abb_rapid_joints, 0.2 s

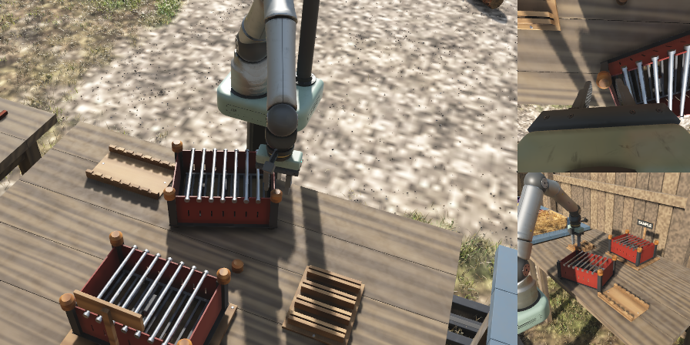R joints -37 33 -10 94 7 53 16, 517 271 169, 0 0 -100, 13 -99 0, 44. Torso joints 582. Base. Camera 1508 587 1189, -69 -26 -68, -38 93 3
MoveAbsJ [-37.2,33.5,-10.5,94.2,7.3,53.0,16.5], vmax, fine, tool0;
g_MoveTo 44.1;
Set_torso [582.3];
Set_base [0.0,0.0,0.0];

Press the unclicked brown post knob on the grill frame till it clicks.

MoveAbsJ [-37.1,34.2,-10.3,94.9,7.5,51.6,16.4], vmax, fine, tool0;
Set_base [0.0,0.2,0.0];
